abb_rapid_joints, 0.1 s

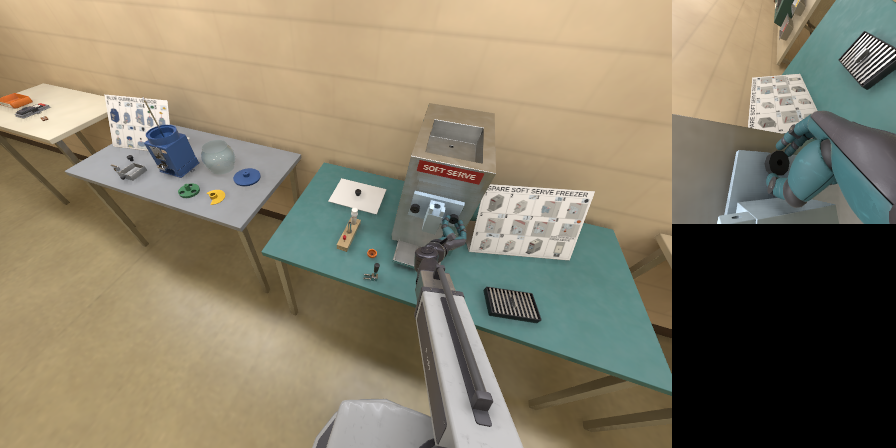R joints -12 69 60 81 34 46, 760 40 268, 98 17 9, 20 -85 -48, 35, tips 16 22 122, 24 72 123, 6 72 122, -7 29 66, -17 31 58. Torso joints 704. Base. Head 21 48. Camera 27 200 961, 62 24 -75, 36 -93 0
MoveAbsJ [-12.2,69.0,60.3,81.3,34.4,46.0], vmax, fine, tool0;
g_MoveTo 35.1;
Set_thumb [16.0,22.0,121.6];
Set_index [24.4,72.2,123.0];
Set_middle [6.4,71.9,122.4];
Set_ring [-7.4,28.6,65.6];
Set_little [-17.0,31.2,57.5];
Set_torso [703.7];
Set_base [0.0,0.0,0.0];
Set_head [21.2,48.4];

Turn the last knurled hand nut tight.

MoveAbsJ [-11.7,65.7,67.4,62.1,40.7,40.2], vmax, fine, tool0;
g_MoveTo 40.1;
Set_thumb [15.0,20.0,121.6];
Set_index [23.5,74.2,123.0];
Set_middle [6.3,74.1,122.4];
Set_ring [-8.4,29.6,70.6];
Set_little [-18.0,31.2,66.5];
Set_base [0.0,0.1,0.0];
